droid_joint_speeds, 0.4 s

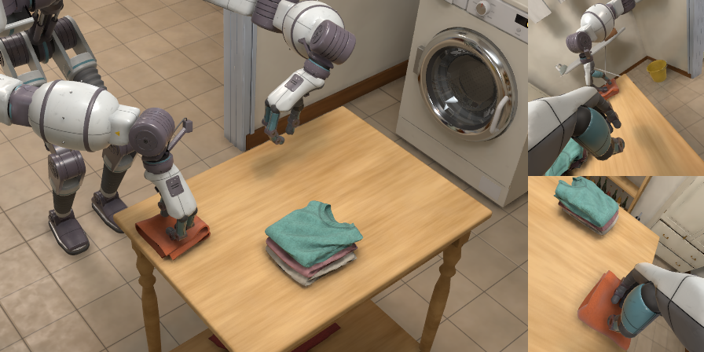R joints 133 33 -99 74 86 -75 42, 900 -161 845, -38 -2 -93, 93 0 -38, 24, tips 21 36 153, 30 80 154, 6 81 154. L joints 115 32 -55 65 101 -92 -58, 886 178 939, 0 0 -100, -1 100 0, 20, tips 21 -38 153, 30 -79 154, 6 -79 154. Torso joints 276. Base. Camera 1979 -774 2073, -58 47 -66, 61 79 3

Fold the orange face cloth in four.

[-0.01, 0.00, 0.00, 0.01, -0.01, 0.01, 0.01, 0.80, 0.000, 0.000, 0.000, 0.000, 0.000, 0.000, 0.000, 0.000, 0.000, 0.00, 0.00, 0.00, 0.00, 0.00, 0.00, 0.00, 0.83, 0.000, 0.000, 0.000, 0.000, 0.000, 0.000, 0.000, 0.000, 0.000, 0.000, 0.000, 0.000, 0.000]
